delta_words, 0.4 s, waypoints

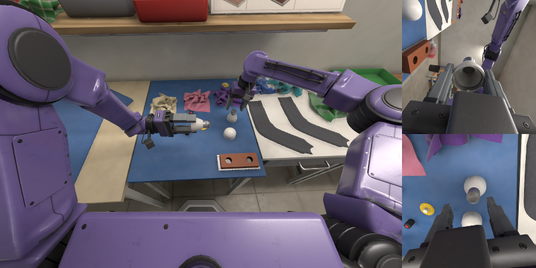R 162 471 455, -13 99 0, 99 13 1, 60. L -28 376 281, 100 0 0, 0 -100 0, 52. Base. Head 0 57. Camera 566, 0 84 54, 100 0 0

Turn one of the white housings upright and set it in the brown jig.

R right 2 down 5 away 6 tipright 8 L near 1 close 4 B500500500 E501500
